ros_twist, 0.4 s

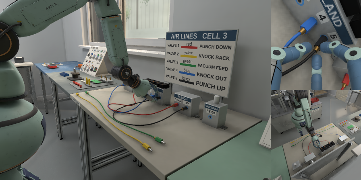R 597 -19 48, 78 0 -62, 29 -89 36, 15, tips 0 -16 146, 14 8 146, -12 9 146. Base. Camera -2 -705 349, 55 79 -28, 82 -57 0

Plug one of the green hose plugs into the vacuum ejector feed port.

twist: {linear: {x: -0.032, y: -0.006, z: 0.033}, angular: {x: 0.00, y: 0.00, z: -0.07}}
gripper: {position: 0.024}
thumb: {thumb_x: 0.000, thumb_y: 0.007, thumb_z: 0.001}
index: {index_x: 0.000, index_y: 0.000, index_z: 0.000}
middle: {middle_x: 0.003, middle_y: -0.005, middle_z: 0.001}
cmd_vel: {linear: {x: -0.001, y: 0.000}, angular: {z: -0.001}}
